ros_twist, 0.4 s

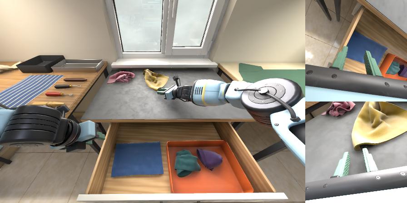R 796 -57 189, 63 65 -42, 71 -70 0, 32. L 428 219 237, 34 -10 -94, 26 -95 19, 41. Base. Head 0 43. Camera 241 0 611, 73 0 -68, 0 -100 0

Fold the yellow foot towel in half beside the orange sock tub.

right_twist: {linear: {x: 0.013, y: 0.011, z: -0.007}, angular: {x: -0.03, y: 0.03, z: 0.00}}
right_gripper: {position: 0.032}
left_twist: {linear: {x: 0.000, y: 0.000, z: 0.000}, angular: {x: 0.00, y: 0.00, z: 0.00}}
left_gripper: {position: 0.041}
cmd_vel: {linear: {x: 0.000, y: 0.000}, angular: {z: 0.000}}
head: {pan: 0.00, tilt: 0.00}
